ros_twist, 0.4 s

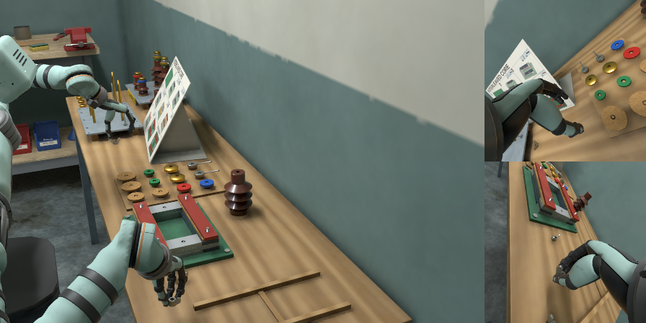R 416 -336 856, 0 0 -100, 76 66 0, 8, tips 13 26 105, 18 44 105, 3 49 106. L 453 364 952, 0 0 -100, -97 -25 0, 53, tips 13 -7 104, 17 -72 105, 3 -72 105. Base. Camera 250 -1147 1493, 34 85 -40, 93 -37 -2

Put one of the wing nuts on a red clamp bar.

right_twist: {linear: {x: 0.014, y: 0.180, z: 0.104}, angular: {x: 0.00, y: 0.00, z: 0.00}}
right_gripper: {position: 0.000}
right_thumb: {thumb_x: 0.000, thumb_y: 0.000, thumb_z: 0.000}
right_index: {index_x: 0.000, index_y: 0.000, index_z: 0.000}
right_middle: {middle_x: 0.000, middle_y: 0.000, middle_z: 0.000}
left_twist: {linear: {x: 0.000, y: 0.000, z: 0.000}, angular: {x: 0.00, y: 0.00, z: 0.00}}
left_gripper: {position: 0.053}
left_thumb: {thumb_x: 0.000, thumb_y: 0.000, thumb_z: 0.000}
left_index: {index_x: 0.000, index_y: 0.000, index_z: 0.000}
left_middle: {middle_x: 0.000, middle_y: 0.000, middle_z: 0.000}
cmd_vel: {linear: {x: 0.000, y: 0.000}, angular: {z: 0.000}}
